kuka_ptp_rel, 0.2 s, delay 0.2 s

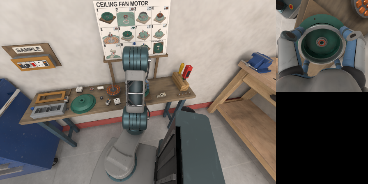R joints 103 -23 17 109 -1 51 2, 89 -531 84, 2 -4 -100, 15 -99 4, 144, tips 0 -80 158, 81 0 158, 0 83 158, -82 0 158. Torso joints 515. Base. Head -78 48. Camera -43 85 706, 14 -66 -74, -98 -21 0

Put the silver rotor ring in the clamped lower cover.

PTP_REL {A1 -0.01, A2 -0.03, A3 -0.05, A4 0.16, A5 0.01, A6 -0.11, A7 0.03}
GRIP(128.7)
